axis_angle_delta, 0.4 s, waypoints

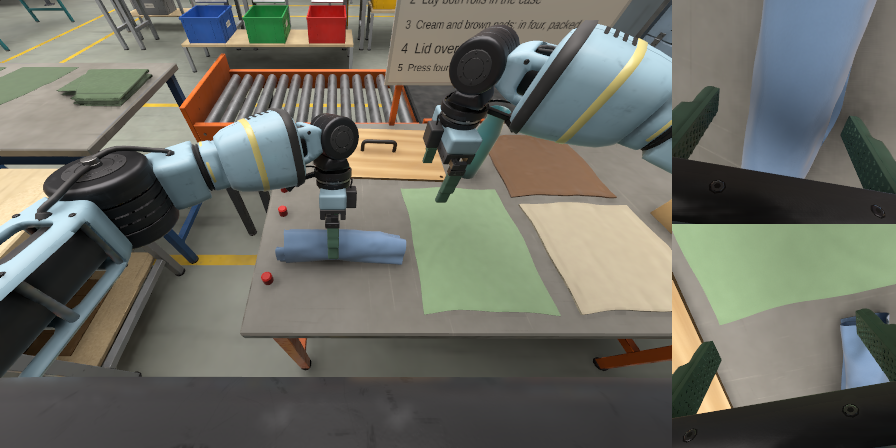R 577 -205 141, -1 0 -100, -100 1 1, 110. L 485 5 48, -40 0 -92, 92 0 -40, 99. Base. Head 0 53. Camera 197 0 479, 60 0 -80, 0 -100 0

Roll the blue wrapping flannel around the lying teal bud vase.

right position: 0.0 0.0 0.0
left position: -0.1 0.0 0.2; rotation: -0.01 -1.00 0.00 15.3
